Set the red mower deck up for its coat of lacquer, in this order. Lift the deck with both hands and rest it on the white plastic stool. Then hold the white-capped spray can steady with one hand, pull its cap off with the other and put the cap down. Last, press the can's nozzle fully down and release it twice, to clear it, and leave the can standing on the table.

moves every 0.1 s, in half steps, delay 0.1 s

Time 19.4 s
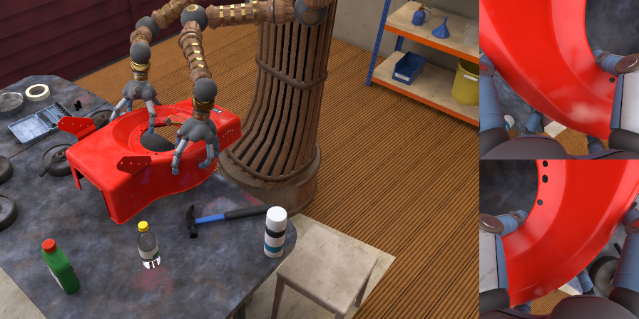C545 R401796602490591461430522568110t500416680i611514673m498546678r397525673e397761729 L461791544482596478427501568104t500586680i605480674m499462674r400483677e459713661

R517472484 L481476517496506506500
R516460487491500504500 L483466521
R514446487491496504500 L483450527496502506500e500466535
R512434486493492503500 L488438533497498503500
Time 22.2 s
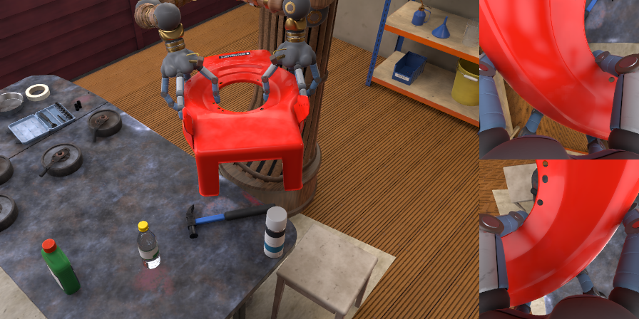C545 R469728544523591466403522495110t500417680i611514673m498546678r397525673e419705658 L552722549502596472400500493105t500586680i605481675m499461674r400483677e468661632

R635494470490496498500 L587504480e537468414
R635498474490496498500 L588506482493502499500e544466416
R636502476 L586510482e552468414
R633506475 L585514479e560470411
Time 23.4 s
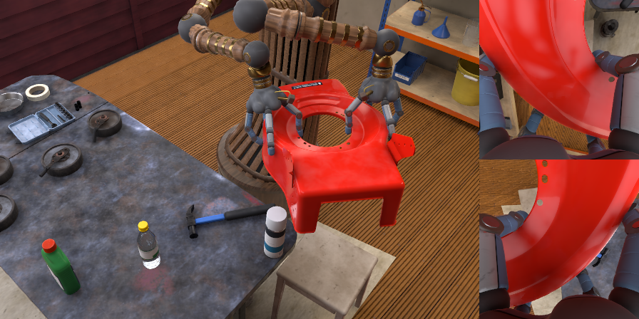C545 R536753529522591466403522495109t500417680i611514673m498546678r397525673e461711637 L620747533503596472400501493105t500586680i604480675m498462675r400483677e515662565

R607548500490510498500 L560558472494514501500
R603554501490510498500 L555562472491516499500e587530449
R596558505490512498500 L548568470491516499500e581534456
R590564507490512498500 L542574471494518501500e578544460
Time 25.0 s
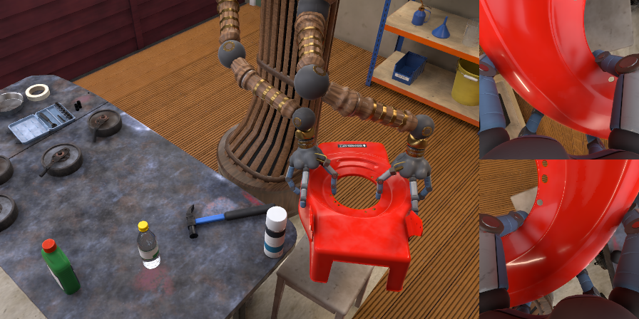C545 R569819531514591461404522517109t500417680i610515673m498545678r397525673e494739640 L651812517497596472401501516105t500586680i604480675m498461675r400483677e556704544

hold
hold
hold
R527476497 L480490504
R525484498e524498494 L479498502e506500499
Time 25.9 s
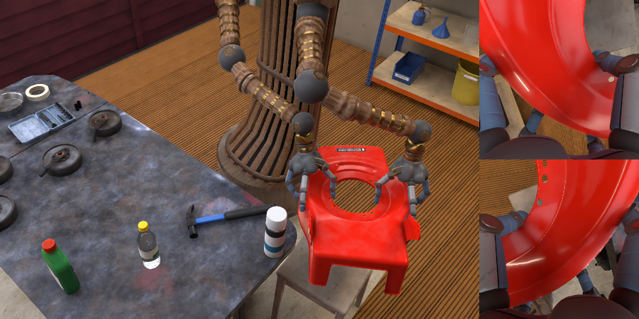C545 R569826531514591461404522517109t500417680i610515673m498545678r397525673e494746640 L651819517497596471401501516105t500586680i604480675m498461675r400483677e557710544

R526516500e525528498 L480530504e504536500
R528510499e524522496 L479522502e504528498
R527508497e524524496 L479522502494506502500e504528498
R525508498e523524497 L479522502e504530498
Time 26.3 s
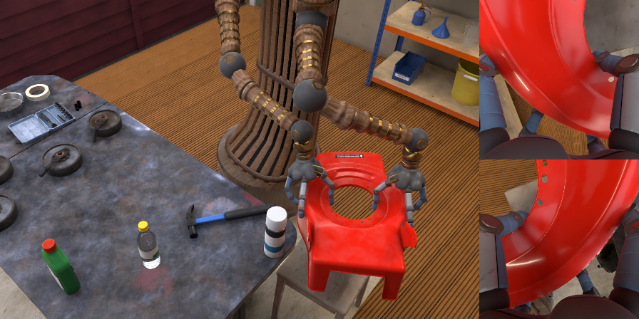C545 R569835531514591461404522517109t500417680i610514673m498546678r397525673e494755640 L651828517497596472401501516105t500586680i604480675m498461675r400483677e557719544

R527504497e522520495 L479518502e504526498
R527504497e522522495 L479518502e504526498
R527508497e523524497 L479522502e504530498
R528510499e523524497 L479524502e504530498
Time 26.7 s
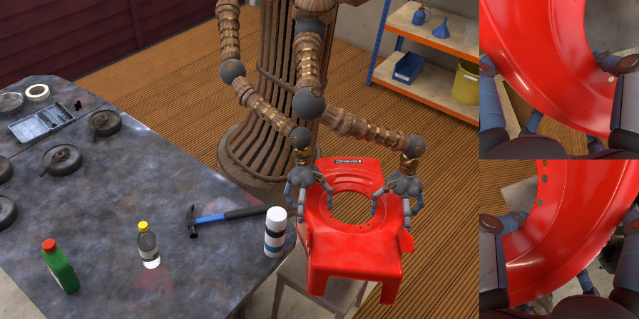C545 R569843531514591461404522517109t500417680i610514673m498545678r397525673e494762640 L651836517497596472401501516105t500586680i604480675m498461675r400483677e557727544

R527508497e523524497 L481522502e504528498
R527504497e520522496 L479518502e504526498
R527508497e522524495 L479522502e502530499
R527508497e522526495 L479522502e502532499
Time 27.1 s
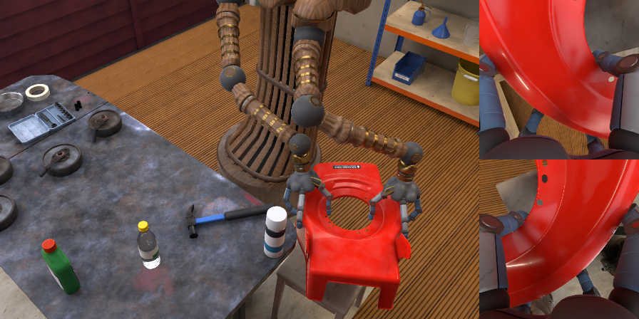C545 R569851531514591461404522517109t500417680i610514673m498545678r397525673e494770640 L651845517497596472401501516105t500586680i604480675m498461675r400483677e557735544

R528510499e520526496 L479522502e504532498
R527510497e523526497 L481524502e504532498
R527506497e523524497 L479520502e504528498
R527508497e523524497 L479522502e504528498
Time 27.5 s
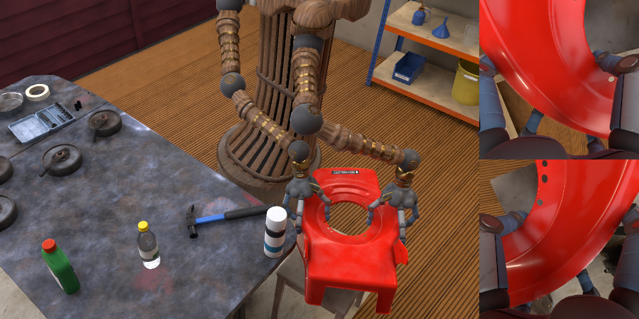C545 R569860531514591461404522517109t500417680i610515673m498545678r397525673e495779640 L651853517497596472401501516105t500586680i604480675m498461675r400483677e557744544

R527506497e520522496 L481520502e504528498
R527506497e520522496 L481520502e504528498
R527506497e520522496 L481520502e502528499
R527506497e520524496 L479520502e502528499
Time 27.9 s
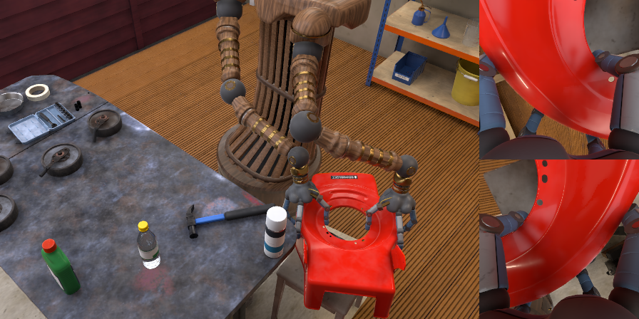C545 R569867531514591461404522517109t500417680i610514673m498545678r397525673e495787640 L651861517497596472401501516105t500586680i604480675m498462675r400483677e557752544

R527510497e520526496 L479524502e502530499
R527512497e520528496 L481526502e502532499
R527510497e520528496 L481524502e502532499
R527508497e520526496 L481520502e502530499
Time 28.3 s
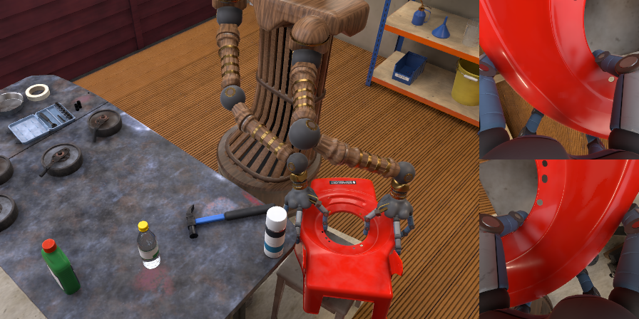C545 R569876531514591461404522517109t500417680i610515673m498545678r397525673e495795640 L651870517497596472401501516105t500586680i604480675m498462675r400483677e557760544

R527500497e517522495 L479514502e502524499
R527492497e517516495 L479506502e502516499
R527482497e517504495 L481496502
hold
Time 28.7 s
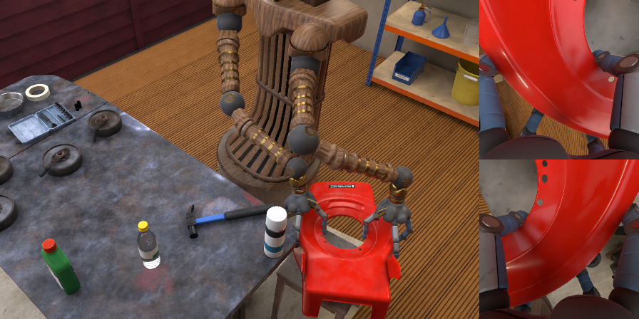C545 R569881531514591461404522517109t500417680i610515673m498545678r397525673e494801640 L651874517497596472401501516105t500586680i604480675m498462675r400483677e557766544

hold
hold
hold
R518474492494500501500 L472490497
R509474485 L461494491495506504500
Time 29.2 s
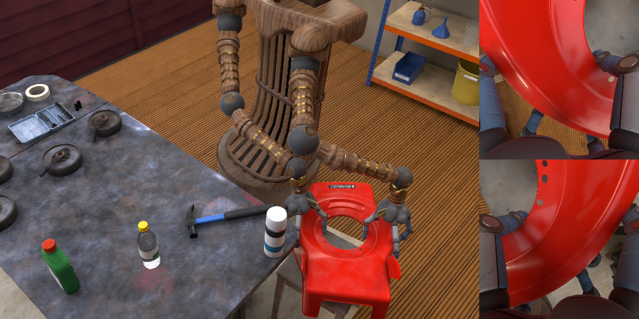C545 R569881531514591461404522517109t500417680i610515673m498545678r397525673e494801639 L651874517497596472401501516105t500586680i604480675m498461675r400483677e556766544

R499474478494500502500 L452498484496506506500
R495474478495500504500 L449498483496506506500
R494474476 L448500481496506506500e486490502
R493476475493500503500 L446500480494506507500
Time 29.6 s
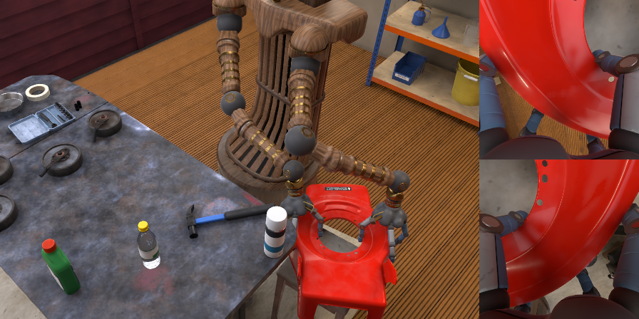C545 R563881527512592462403520517109t500417680i610515673m498545678r397525673e495800639 L645877513495596473401499516105t500586680i604480675m498462675r400483677e553766544

R495476474493500505500 L447500479494506507500
R499478477 L453502483494506507500
R510486483 L462504488496506506500
R518492490494500501500 L471506493
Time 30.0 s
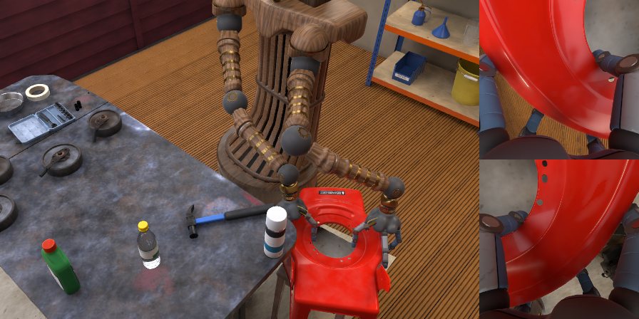C545 R556882523510592463403517517109t500416680i610514673m498545678r397525673e499799639 L639880509492596474401496515105t500587680i604480675m498462675r400483677e551768545

R525494493494500501500 L477508497
R527494493 L480506498e508502499
R527500493494500501500 L480512498e508502499
R526506495 L480518500495506504500e506508499
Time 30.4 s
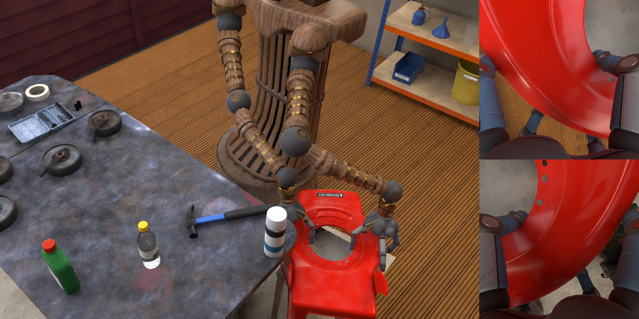C545 R555884522510592463403517517109t500416680i610514673m498545678r397525673e503798639 L638882508492596474401496515105t500587680i604480675m498462674r400483677e551769545

R523506497 L485520500e506508499
R516506497 L490520498e514510498
R512504497 L495520498e514508498
R508504499 L499520498
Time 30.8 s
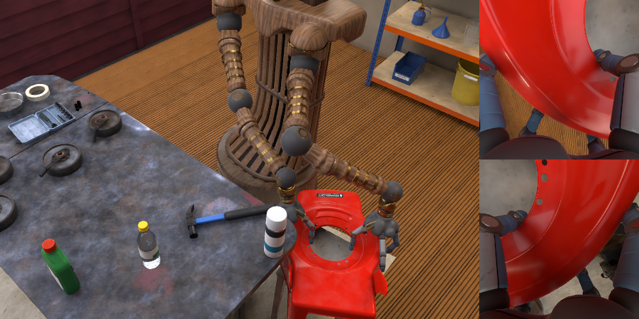C545 R555885523510592463403517517110t500415680i610513673m499544678r398523673e502798639 L638883508492596474401496516105t500589679i604483675m498464674r400485677e552770545

L499520498
hold
Ri449489509m500462478r570478497 L497520503497504503500
L500520504
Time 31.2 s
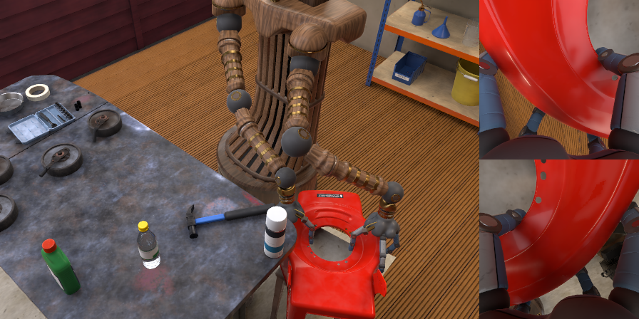C545 R554885523509592463403517518110t500413679i610511674m500542678r398522674e502799639 L638883507492596474401496516106t500592679i604486676m498466674r401487678e552770544

hold
hold
R512502497t500521501i467497509m500474488r550488503 L502520506t500476502i468503507m501518491r539504503
R510502498t500505501i492499504m500493498r511497503 L507520506t500494501i492501503m500504498r509502502
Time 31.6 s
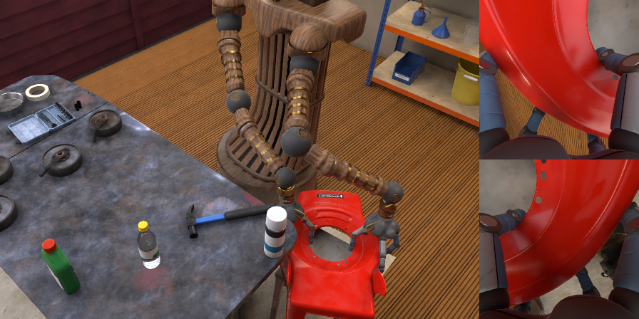C545 R554885523509592463403517519110t500413679i610512674m499542678r398522674e501799639 L638883507492596474401496516106t500592679i604487676m499466673r402487678e552770544

R507502497t500499500i500500501m500501500r499500500 L509520505t500501500i500500501m500499500r498501500
R504502498t500499500i500498501 Li503501500m499497501r494501499
R502502499t500498500i500498501m501501499r499499501 L506514504t500497501i504501500m499496501r493501499
R502502499t500498500i500497501m501501499r499499501 L509510505t500497501i503500500m500496501r495501500
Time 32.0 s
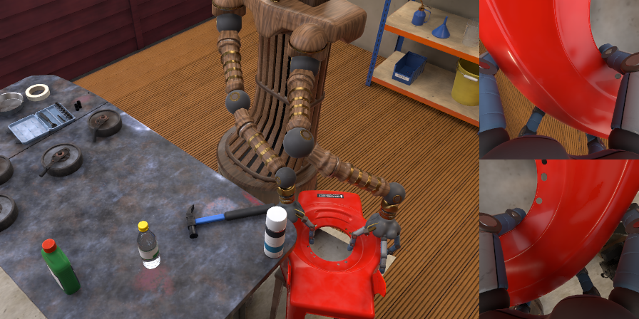C545 R554885523509592462403517518116t500410679i614514673m499545679r395524673e500800639 L639884507489596473402494516115t500600677i606487676m499466673r401486678e555770544

R500502500t500494500i501496503m501509500r497493503 L511508504t500498502i505504501m500488503r493504501
R499500503t500487499i503495501m501522500r494485504 L511506504t500500502i508508499m501474504r489508499
R497490508t500488500i506488499m500531501r490484503e472496497 L509496505t500503502i511510496m501464504r485510495
R496478517497498503500t500486499i510488494m500535501r484478497 L507484506t500506502i514508493m501459503r483508492
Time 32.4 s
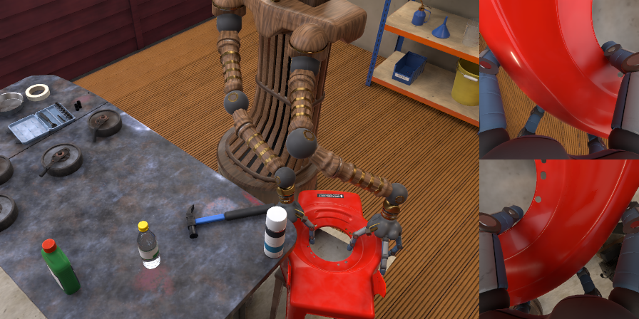C545 R553885523509592462403517517139t500400679i619511673m500559678r391517676e496800639 L640884507488596473402492516139t500606677i613493676m499448677r391492678e556770544

R501460532496492506500t500485496i517488488m500536500r480481490 L506464504t500506499i516505490m501459501r482505489
R502450551494486507500t500487493i523490484m500535498r478486484 L505446502t500509495i518502489m500461499r481503488e497468499
R503448564491480510500t500483489i520490485m500536490r483499487 L502438499t500516490i514501491m500463491r484502490e499456498
R500454572490476513500t500494495i501500499m500509497r506504504e416496508 L502436499t500508495i494501503m500490496r505501503
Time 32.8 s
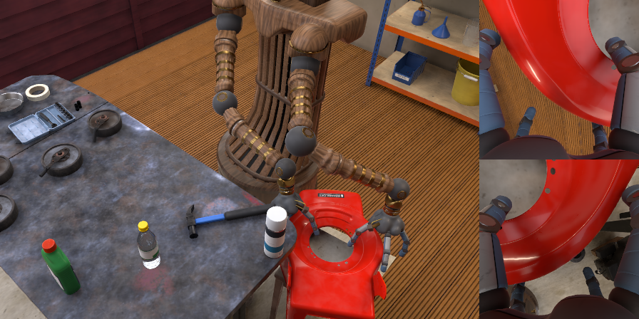C545 R554876531507591459401513510195t500383674i638497662m500604679r368495665e478800640 L642875507490596473402495517195t500615675i632499665m500397679r369499666e555763544

R487446575490476511500t500524507i488504507m500484502r512505507e409490511 L497434497498500501500t500476506i488501507m500515501r512500507
R466430573489480509500t500530510i486505509m500495505e400482517 L491430493496500500500t500474509m500505504r512500507
R447426569489486505500i487503508m500498503r506501503e395482524 L482440495495500498500t500488506i491500507m500503503r508500506
R437422560487490499500i491501506m500498500r508500505e395482530 L479446492493500499500t500501501i488500508m500503501r510500507
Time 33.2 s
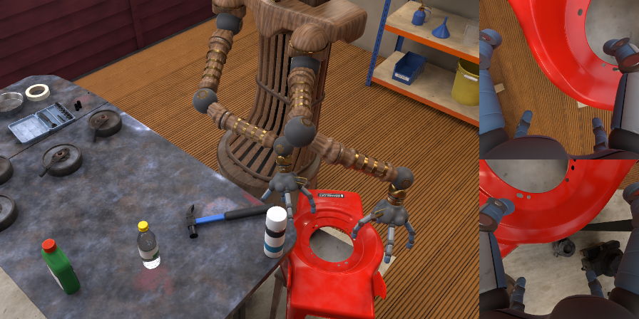C545 R549862547508587451400504493184t500402678i628499668m500605679r376500670e456798644 L641860506490595470402495518184t500600678i623500670m500395679r377500670e551754545

R429420557488492497500t500495500i490501506m500488500r512500508e393486540 L476456489492500497500t500505500i488500507m500512500r512500507
R427420558488494497500t500489500i487500508m500489500r512500507e399484544 L473464488492500497500t500502500i486500505m500512500r514500506
R423422555487494495500i487500507m500489500r512500505e401482549 L472468486492498497500t500499500i487500503m500511500r513500503
R421422554486494493500t500497500i488500505m500489500r513500502e403484557 L475466487491496495500t500496500i490500501m500511500r510500501
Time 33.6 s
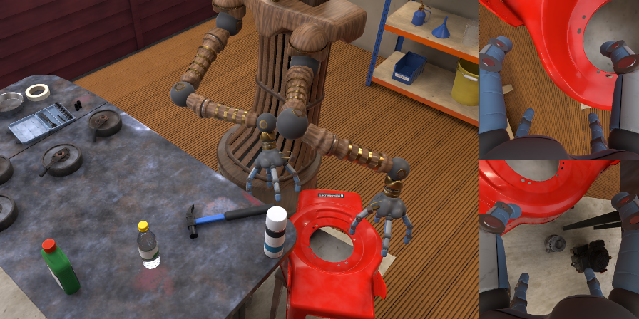C545 R534844560512580442401505486178t500397679i615500676m500595679r388500678e432795654 L635850504492593465402498518178t500605679i609500678m500407679r391500678e544747547

R417422549485494491500t500504500i488500502m500489500r511500501e403490568 L473466488493496494500t500493500i489500500m500512500r511500500
R413424546486494488500t500509500i489500501m500489500r512500500e405494578 L475466487493496494500t500492500i488500500m500511500r512500500
R408426540489494485500t500509500i489500500m500489500r511500500e409498587 L475466487491496495500t500492500i488500500m500505500r512500500
R406428534490494482500t500508500i489500500m500489500r511500500e416498593 L473466488491496493500t500492500i488500500m500505500r512500500
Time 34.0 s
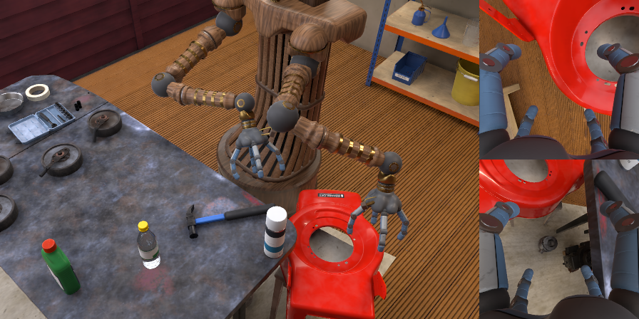C545 R517827570521572434402511481160t500402679i600500679m500582679r404500679e411795672 L630842500497591459401503515156t500595679i594500679m500420679r406500679e535742550

R401428523491496480500t500507500i490500500m500488500r511500500e425498593 L473462488492496491500t500492500i488500500m500504500r512500500
R397432514494496476500t500508500i489500500m500488500r511500500e432498595 L469462489492496491500t500492500i488500500r512500500
R393436500498496475500t500508500i489500500m500488500r511500500e444496587 L467462490490498491500t500491500i495500500r505500500
R390438487502496473500t500509500i489500500m500495500r511500500e457494573 L465458489487498490500t500491500i495500500r505500500
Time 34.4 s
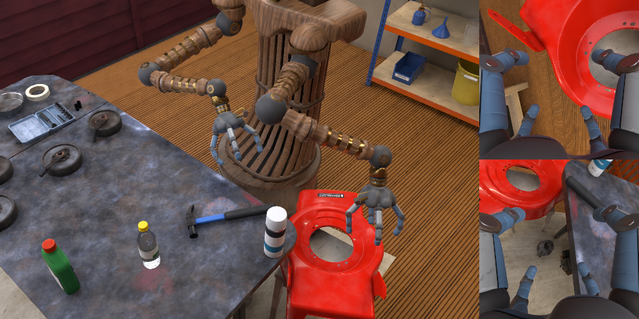C545 R496811574534564431406525477135t500412679i587500679m500568679r417500679e396794692 L624834498504588453401510511142t500585679i579500679m500424679r420500679e524738555

R390442473505498472500t500509500i489500500m500495500r511500500e471488549 L461458491486498488500t500501500i497500500m500503500
R394448461510498474500t500509500i489500500m500496500r512500500e483482522 L456458493484500487500t500492500i480500499m500519499r520500499
R397450448517498478500t500510500i489500500r512500500e494468492 L452458495483502486500t500499500i499500500m500499500r502500500
R402452440522500484500t500509500i488500500r512500500e503452466 L448462496480502485500i501500500m500497500r499500500
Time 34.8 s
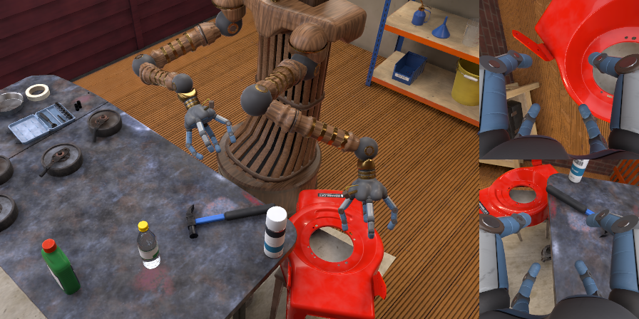C545 R473798568548560435413545477118t500424679i573500679m500561679r431500679e392790698 L616823496511581443402520509125t500578679i569500679m500433679r431500679e510735564

R413452435525502493500t500510500i488500500r505500500e513426440 L441464495478502485500t500499499i508500500m500490500r492500500
R425450432528502503500t500511500i495500500r505500500e522398425 L437468496476502484500i504500500
R442448436530502515500t500505500i495500500 L430472495472504481500t500498500
R459446441533502527500t500506500 L417472494469504479500
